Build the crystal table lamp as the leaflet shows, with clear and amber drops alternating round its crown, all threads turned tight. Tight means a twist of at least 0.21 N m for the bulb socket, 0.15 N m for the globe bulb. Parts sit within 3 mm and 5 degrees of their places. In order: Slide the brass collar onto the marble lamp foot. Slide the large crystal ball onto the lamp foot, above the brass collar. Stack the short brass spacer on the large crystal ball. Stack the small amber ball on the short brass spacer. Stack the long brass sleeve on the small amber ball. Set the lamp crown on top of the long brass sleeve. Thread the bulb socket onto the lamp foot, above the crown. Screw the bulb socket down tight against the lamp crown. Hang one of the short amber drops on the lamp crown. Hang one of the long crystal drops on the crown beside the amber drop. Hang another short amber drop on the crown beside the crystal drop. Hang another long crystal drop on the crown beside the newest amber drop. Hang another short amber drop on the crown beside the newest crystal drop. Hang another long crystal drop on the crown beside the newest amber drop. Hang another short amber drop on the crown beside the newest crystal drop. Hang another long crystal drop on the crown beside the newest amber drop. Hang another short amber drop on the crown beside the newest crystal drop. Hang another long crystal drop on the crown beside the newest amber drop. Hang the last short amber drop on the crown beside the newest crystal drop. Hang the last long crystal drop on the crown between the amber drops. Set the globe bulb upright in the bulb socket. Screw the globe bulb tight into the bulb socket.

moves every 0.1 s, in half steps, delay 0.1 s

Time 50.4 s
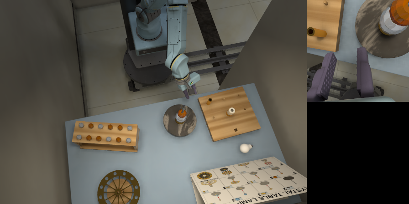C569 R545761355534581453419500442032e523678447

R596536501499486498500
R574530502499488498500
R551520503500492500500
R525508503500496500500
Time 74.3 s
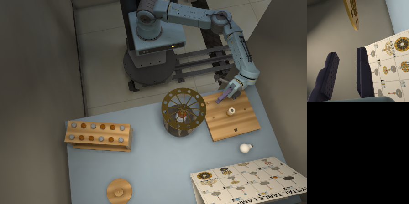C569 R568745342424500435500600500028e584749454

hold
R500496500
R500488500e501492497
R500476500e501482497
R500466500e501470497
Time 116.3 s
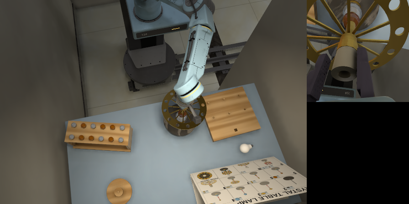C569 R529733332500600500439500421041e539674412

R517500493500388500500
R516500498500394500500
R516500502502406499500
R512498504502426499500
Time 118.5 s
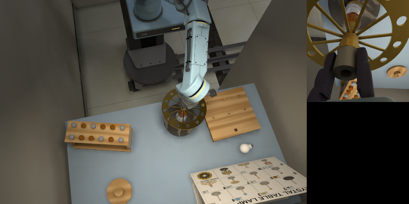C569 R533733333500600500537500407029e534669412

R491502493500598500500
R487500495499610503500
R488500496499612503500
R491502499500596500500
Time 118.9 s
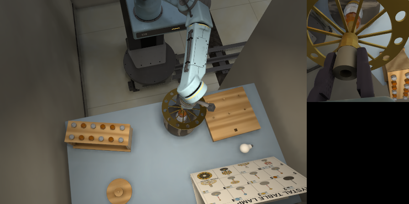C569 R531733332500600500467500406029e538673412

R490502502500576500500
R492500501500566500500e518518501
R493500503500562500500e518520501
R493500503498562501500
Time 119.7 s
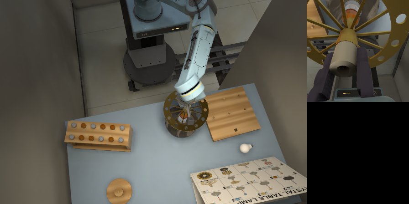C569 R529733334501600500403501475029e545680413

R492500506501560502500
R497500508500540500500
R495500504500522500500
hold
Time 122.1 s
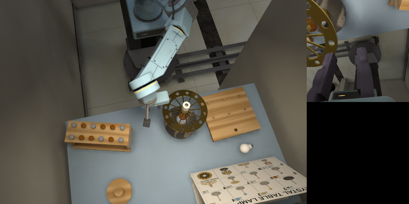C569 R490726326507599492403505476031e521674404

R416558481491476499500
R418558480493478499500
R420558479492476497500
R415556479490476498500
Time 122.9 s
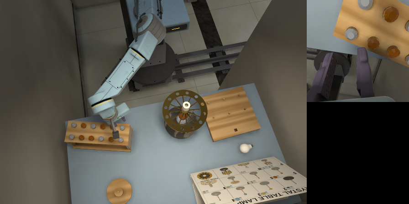C569 R454750317513598484418502443031e491687392

R459524489494488500500e464528491
R481512495
R495502498
hold
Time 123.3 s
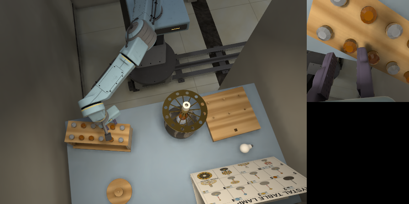C569 R448754316514597482421500439031e486691391

hold
R500518500
R500536500
R500542500
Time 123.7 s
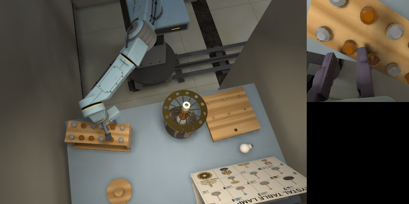C569 R448758316514597482421500439031e486693390

R502534499
R505520502
R506506504
R503498503
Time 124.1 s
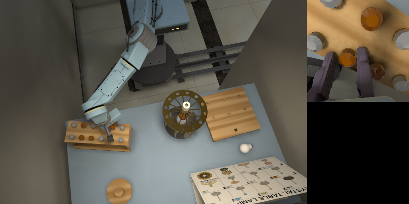C569 R449762316514597482421500439031e487694390

hold
hold
R500500500500500500469
hold
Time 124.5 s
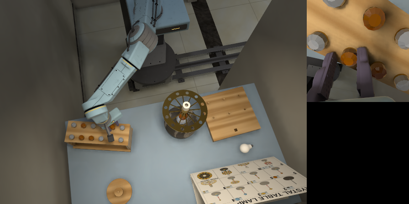C569 R449762316514597482421500439030e488694390

hold
hold
hold
hold
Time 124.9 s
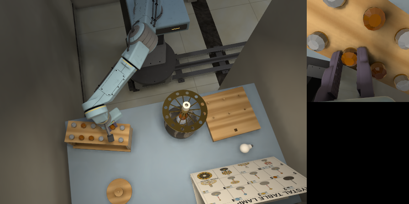C569 R449762316514597482421500439021e488694390

hold
hold
R500484500
R500468500
R500448500
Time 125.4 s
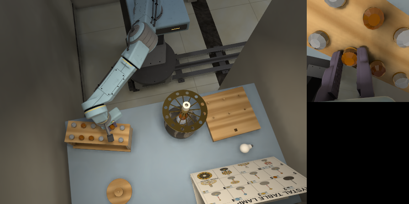C569 R449759316514597482421500439021e488692390

R500432500
R503422501502502499500
R511420500500506500500
R536426498500514500500
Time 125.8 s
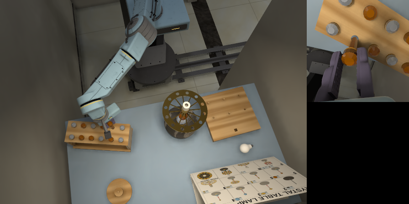C569 R450743316513597482419500441021e487685393

R565432499503522501500
R582444499503524501500
R591456499501524502500e580480515
R597464499500524500500
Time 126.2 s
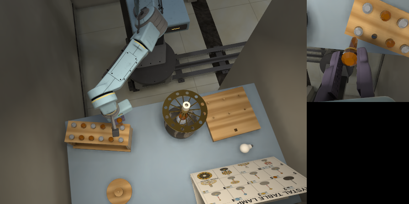C569 R467730316510598481410500456021e501678397

R599470498500524500500
R597474499500526500500
R599478498501526502500
R602478497498524501500
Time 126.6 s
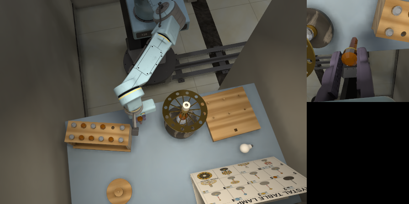C569 R488724316506598480403500474021e517676401

R600480495498524501500
R596480497498524501500
R590484497498522501500
R571488499500516500500
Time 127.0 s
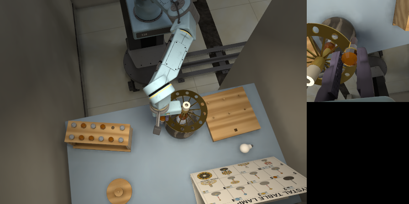C569 R510720315502597478400500492021e529678405

R545492499500510500500
R523494499499506498500
hold
hold
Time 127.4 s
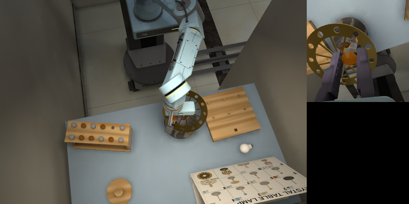C569 R516718315501597478400500497021e532678406

hold
R500516500
R500532500501500502500e514520498
R500538500
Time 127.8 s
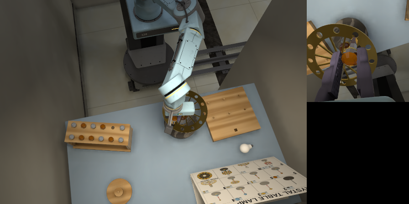C569 R516722315501598478400500497021e533680405

R500538500
R498544501
R500554500
R500558500
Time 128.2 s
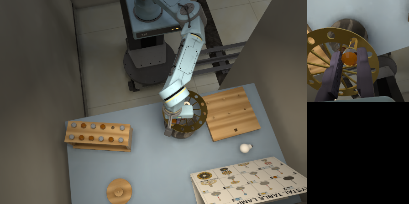C569 R516732315500598478400500497021e536685405

R500554500
R500540500
R500526500
R498514501
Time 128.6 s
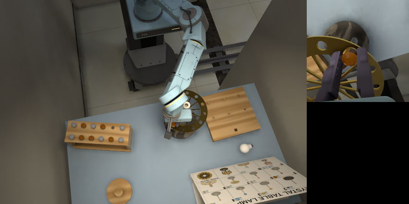C569 R516741315500598478400500497021e538688405

R500506500500500500510
hold
hold
hold
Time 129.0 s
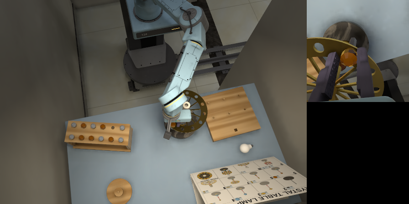C569 R516742315500598478400500497031e538689404

hold
hold
R497486499
R491468499
R483446501498500501500
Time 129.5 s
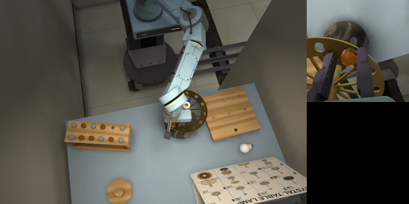C569 R516740315500598478400500497031e537687405

R472434501
R442448500497500499500
R412478502496500500500e465482489
R399508503496500500500
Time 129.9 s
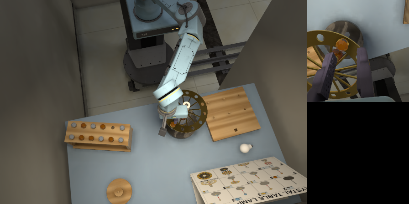C569 R506729315501597476400500497031e531681404

R404528503
R406544502496500500500
R412554502
R415560505496500500500
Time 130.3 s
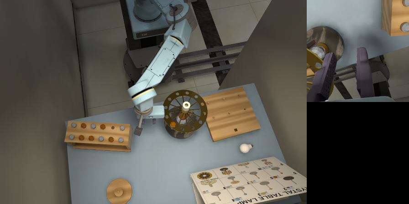C569 R485736316501596473400500497031e522682400

R417562504496500500500
R417560504
R423552502496500500500e459528478
R438538502
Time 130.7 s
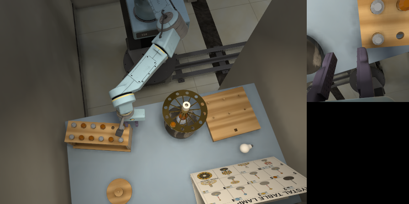C569 R466749316501596471400500497031e513687395

R456526503
R478512500
hold
hold
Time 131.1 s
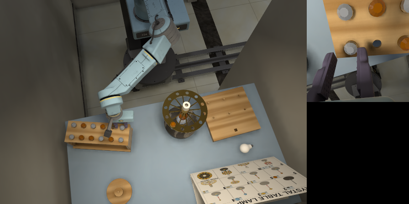C569 R458754317501595469400500497031e509689393

R500500500
R498504501
R500518500
R500534500
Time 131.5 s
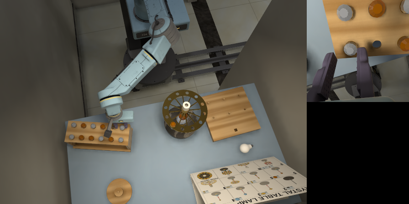C569 R458754317501595469400500497031e509690393

R500540500
R500534500
R504520500
R506506500
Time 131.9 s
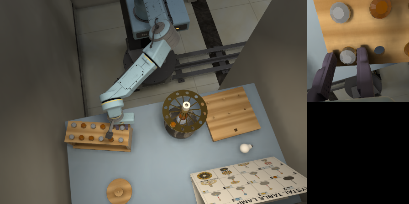C569 R458762317501595470400500497031e509694392

hold
hold
R500500500500500500469
hold
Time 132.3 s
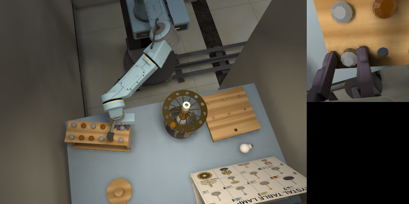C569 R459762317501595469400500497031e510694392

hold
hold
hold
hold
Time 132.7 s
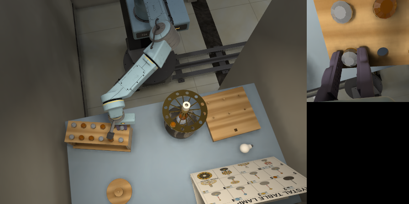C569 R459762317501595469400500497021e510694392

hold
hold
R500486500
R500468500
R502446499
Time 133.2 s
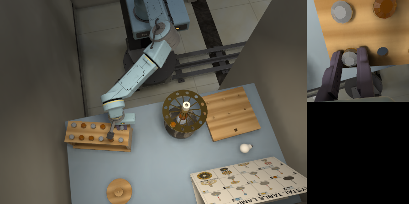C569 R459760317501595469400500497021e510692393

R502434499
R500422500
R500420500
R503420501e499468513
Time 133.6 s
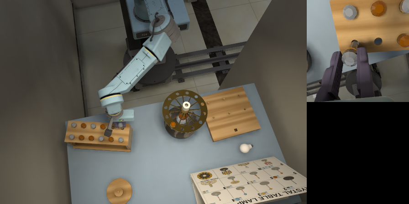C569 R459745317501595469400500497021e509683396

R512422497
R538428493500494500500
R564434488500486500500
R583444485500484500500
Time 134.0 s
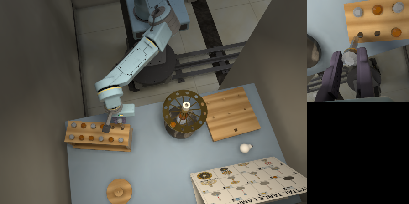C569 R465728316502595469400500494021e511677399

R590452482500484500500
R594460481500482500500
R596466480500482500500
R597470477500484500500
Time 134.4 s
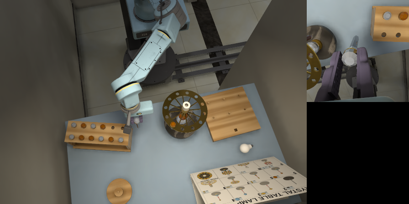C569 R485718312506595470402500480021e516674401

R599474478500484500500
R600478480500482500500
R600480485499484498500
R595484495499488498500
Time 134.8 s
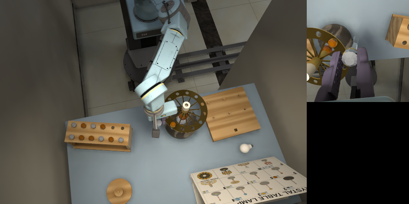C569 R507712308509595471405500468021e519677401

R588488505500492500500
R573492509500494500500
R550496510e531504511
R523496508
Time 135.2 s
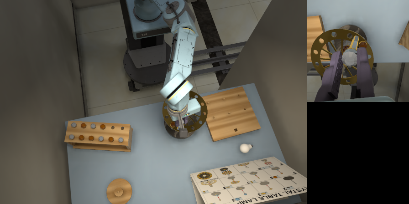C569 R525710309511595471407500463021e525678403

R508498503
hold
hold
R501516502
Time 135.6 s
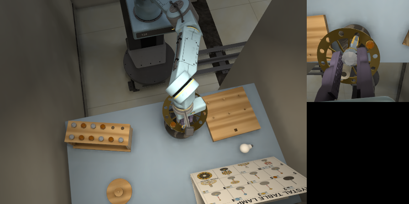C569 R526710309511595472407500463021e526678403

R501532502
R501538502
R500536500
R500544500
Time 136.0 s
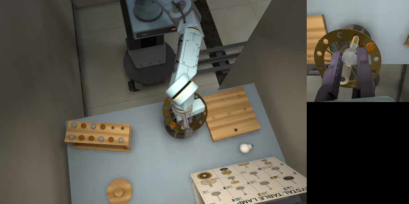C569 R526716310511595471407500463021e529679404

R500556500
R501568502
R500574500
R500568500
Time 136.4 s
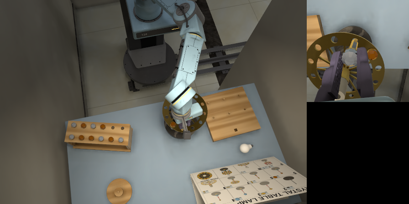C569 R526729310511595472407500463021e534683404

R500558500
R501538502
R498526501
R500512500
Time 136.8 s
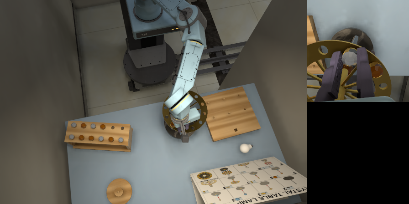C569 R527741310511595472407500463021e536687404

R500504500500500500510
hold
hold
hold
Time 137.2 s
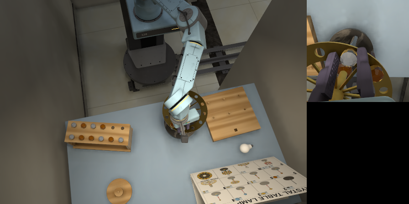C569 R526741310511595471407500463031e536687404

hold
hold
R497486499
R492468497
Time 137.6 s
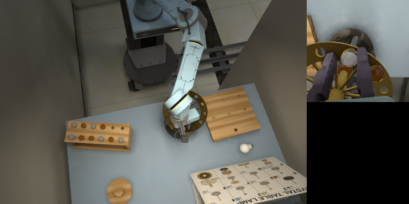C569 R526741310512595472407500463031e535687404

R486446497
R477436497500502500500e478478500
R446448496500504500500e470482495
R416470496498508501500
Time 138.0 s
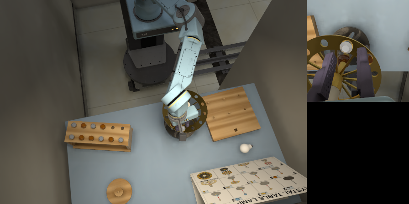C569 R520729309511595471407500464031e530682403

R398492495497512499500
R398508495497516499500
R399524492496518502500
R404532492496518502500
